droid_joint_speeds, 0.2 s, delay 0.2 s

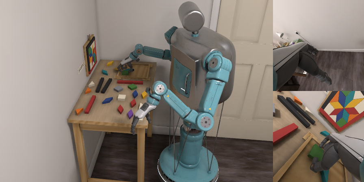R joints -26 27 46 115 39 -66 7, 286 -562 23, 1 1 -100, 86 -50 0, 28, tips 17 18 107, 17 76 108, 6 45 63. L joints 37 26 -23 119 12 -107 44, 507 242 148, 0 0 -100, -95 -31 0, 96, tips 15 12 123, 21 -106 124, 4 -106 125. Torso joints 306. Base. Camera 966 1262 1052, -33 -78 -53, -92 39 0

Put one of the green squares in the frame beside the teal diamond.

[0.00, 0.00, 0.00, 0.00, 0.00, 0.00, 0.00, 0.68, -0.006, -0.006, 0.004, 0.000, 0.006, 0.000, 0.000, -0.005, 0.012, 0.00, 0.00, 0.00, 0.00, 0.00, 0.00, 0.00, 0.00, 0.000, 0.000, 0.000, 0.000, 0.000, 0.000, 0.000, 0.000, 0.000, 0.000, 0.000, 0.000, 0.00]
